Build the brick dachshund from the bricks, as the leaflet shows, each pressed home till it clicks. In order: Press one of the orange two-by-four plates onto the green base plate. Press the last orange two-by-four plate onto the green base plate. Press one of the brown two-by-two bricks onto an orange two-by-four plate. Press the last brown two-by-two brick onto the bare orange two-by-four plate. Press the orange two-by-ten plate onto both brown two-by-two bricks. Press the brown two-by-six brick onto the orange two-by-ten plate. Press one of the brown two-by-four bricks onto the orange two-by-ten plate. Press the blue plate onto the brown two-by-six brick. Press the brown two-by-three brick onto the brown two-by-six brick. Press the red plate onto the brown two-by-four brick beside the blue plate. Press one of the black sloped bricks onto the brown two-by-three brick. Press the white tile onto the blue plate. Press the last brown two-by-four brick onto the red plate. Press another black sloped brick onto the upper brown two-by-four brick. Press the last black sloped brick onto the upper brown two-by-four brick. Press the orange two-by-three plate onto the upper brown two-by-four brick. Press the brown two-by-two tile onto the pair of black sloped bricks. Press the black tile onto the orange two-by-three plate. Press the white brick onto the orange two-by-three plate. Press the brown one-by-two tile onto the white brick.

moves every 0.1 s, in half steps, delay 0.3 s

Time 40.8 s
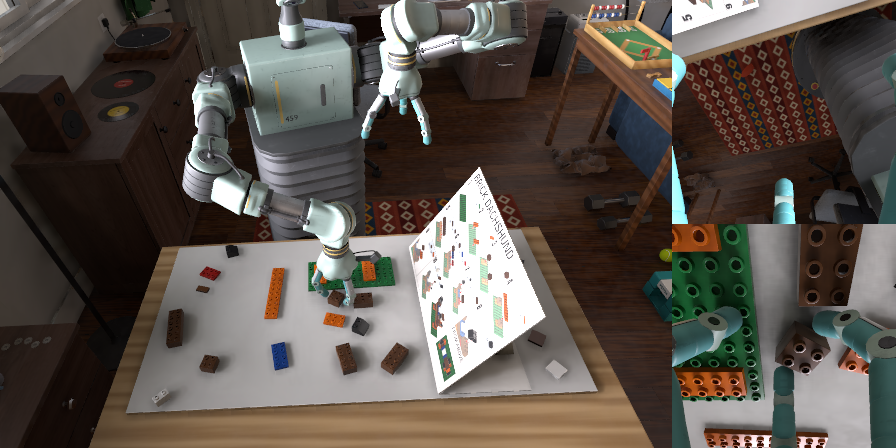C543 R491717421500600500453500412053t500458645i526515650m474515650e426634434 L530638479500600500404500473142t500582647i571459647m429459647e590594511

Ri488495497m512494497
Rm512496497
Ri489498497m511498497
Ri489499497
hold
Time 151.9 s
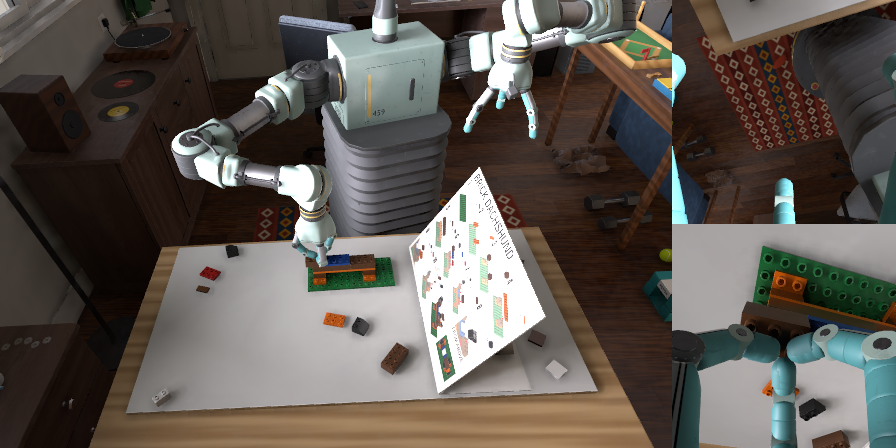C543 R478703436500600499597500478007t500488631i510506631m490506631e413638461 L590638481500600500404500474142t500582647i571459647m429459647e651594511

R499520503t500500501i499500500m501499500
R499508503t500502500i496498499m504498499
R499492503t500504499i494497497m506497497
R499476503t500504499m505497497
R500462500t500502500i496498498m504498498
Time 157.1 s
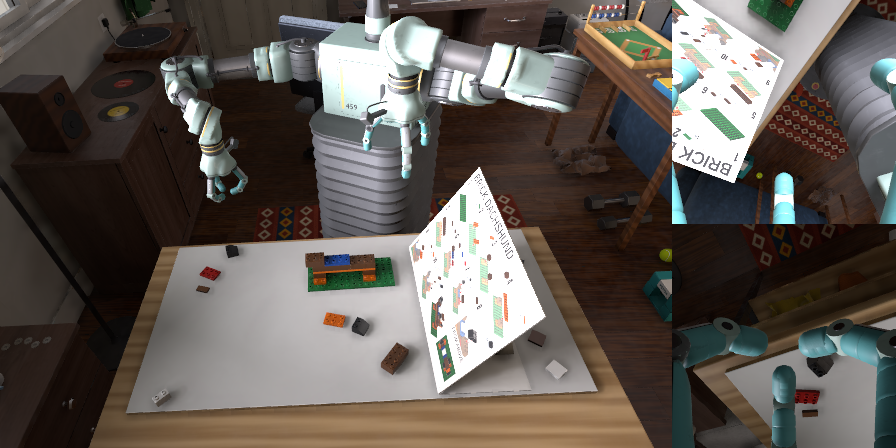C543 R411694489500600500568500427038t500472634i523513633m477513633e381633553 L531638450500600500408500540125t500571647i561465647m439465647e598596439

R491536406498412501500t500500499 L630500397500450500500t500494500i491505500m509505500
R490536409498412501500 L630500397497446499500t500493500i490506500m510506500
R490536411498410501500 L630500397497444499500t500492500i490506500m510506500
R490536409498410501500 L629500395497442499500t500492500i490506498m510506498
R489540407498410501500 L629500395499440498500t500491500i496503500m504502500
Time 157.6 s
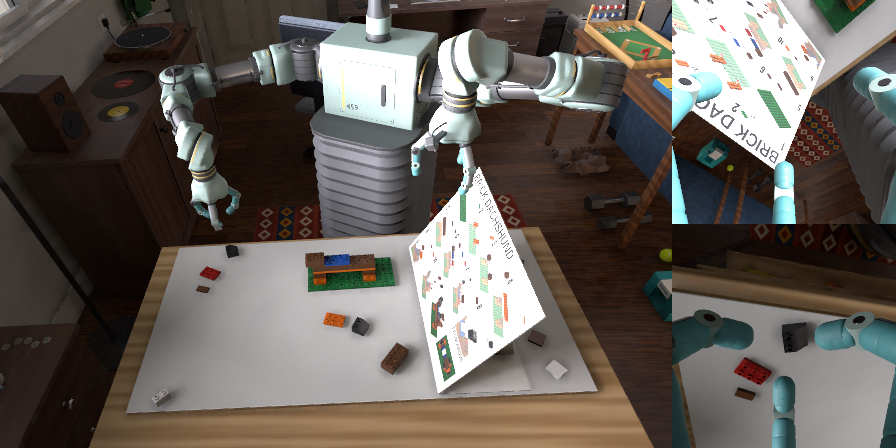C543 R409700468500600500598500479048t500468633i528516633m472516633e386634535 L556638429499600501400499509096t500560647i547473647m453473647e620602448

R490542404498414501500 L629500395499438498500t500492499i496503497m504502497
R489546413498426501500 L629498395498438496500t500492499i497502497m503502497
R490546426498440501500 L629498395499438498500t500498500i495502499m505503499
R493546453498460501500 L629498395497438497500t500490499i487507496m513508496
R496542476498478501500 L628502396497438497500t500495497i500500499m500500499
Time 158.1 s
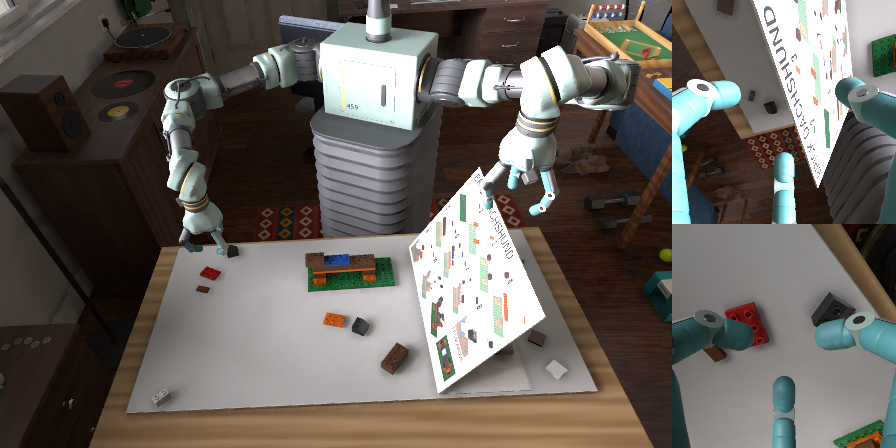C543 R406709447500600500590500544048t500468632i528516633m472516633e395636517 L585638404499600501407500463070t500546646i536480644m464479644e628605454

R498530494 L621522401497440497500t500497500i501500499m499500499
L610550410498442496500t500501498i506496501m494496501
R499504503 L587590428499446498500
R502502504500500500500 L564622447498448496500t500500498
L541638468497454499500
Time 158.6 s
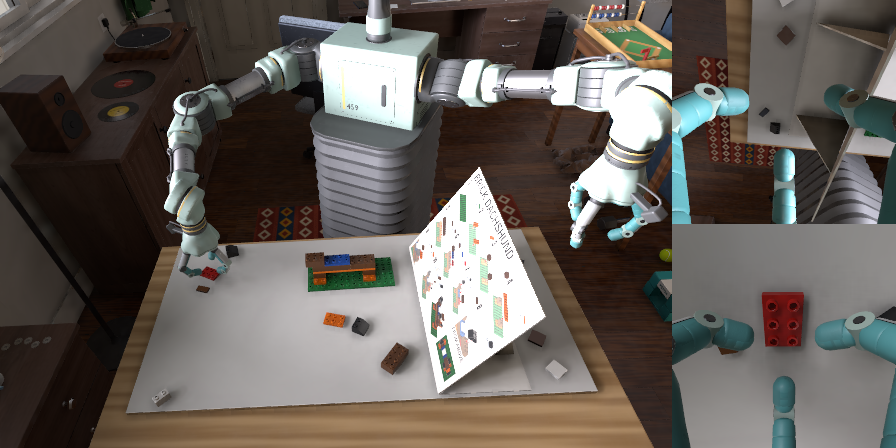C543 R405716442500600500583500556048t500468632i528516633m472516633e400640511 L608641384499600501428500430062t500541645i533481643m467481643e623604450

L523636482497460499500i501500500
L510618493497470499500m499500500
L504598498497476499500
L498574501497484499500
L499554503498488501500
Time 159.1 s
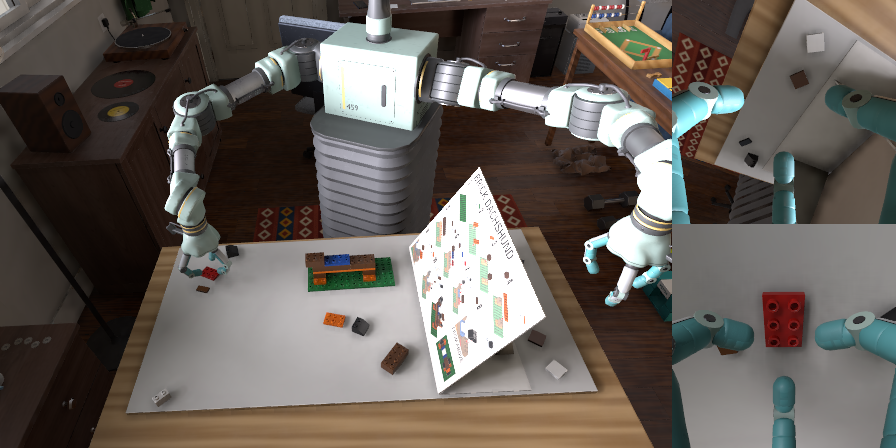C543 R406716442500600500583500556048t500468632i528516633m472516633e400640511 L618666376500600501454501411065t500541643i535480643m465480643e624617446

L497532503
R499502503 L499516503
hold
hold
hold
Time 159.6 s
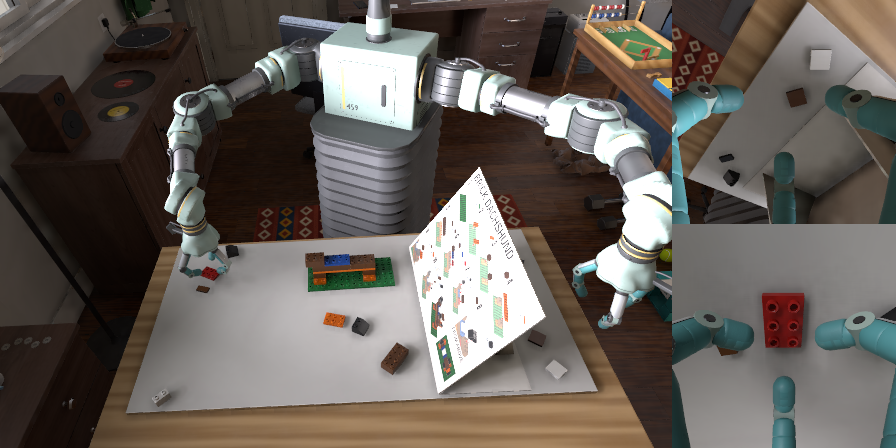C543 R405716442500600500583500556048t500468632i528516633m472516633e400640511 L618678375500600500462500408066t500541643i535480643m465480643e625623446

hold
hold
R498500505 L498498505
R496500506 L494498507
hold
R498502505
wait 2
R499516503
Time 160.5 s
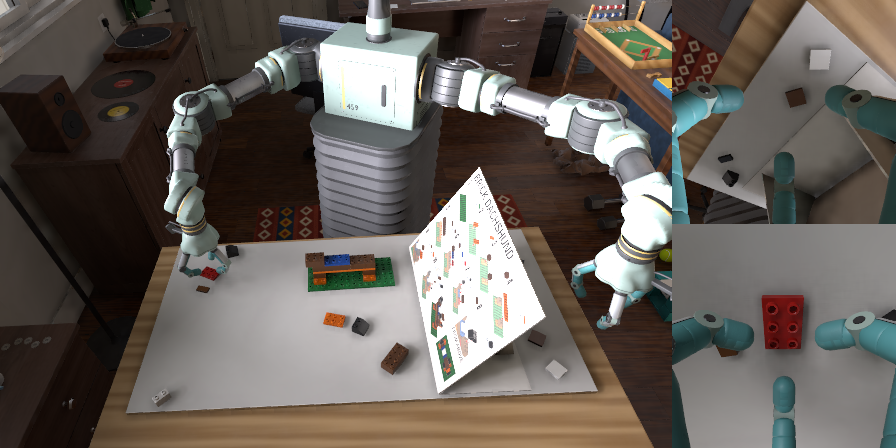C543 R405716442500600500583500556048t500468632i528516633m472516633e400640511 L617677376500600500462500408066t500541643i535480643m465480643e625623446

R499530503
R499540503
R499538503
R499528503
R500520504
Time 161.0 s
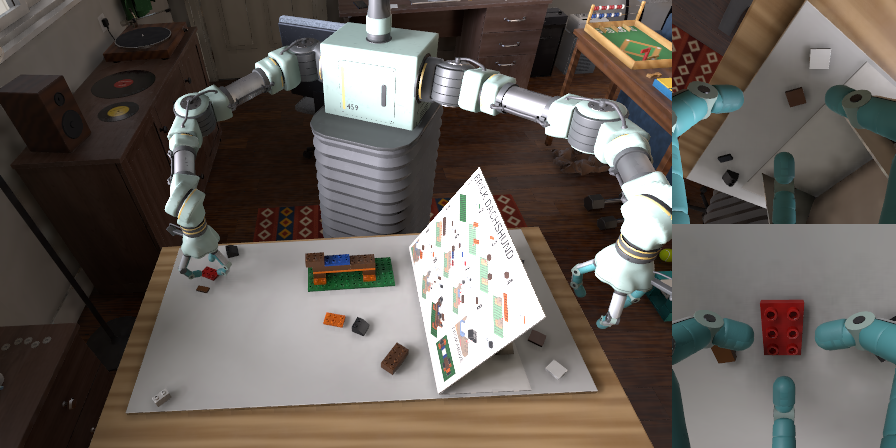C543 R405719442500600500583500556048t500468632i528516633m472516633e400643511 L617677376500600500462500408066t500541643i535480643m465480643e625623446

hold
R499506503
R499506503
hold
hold
Rt500507500i493496500m507496500
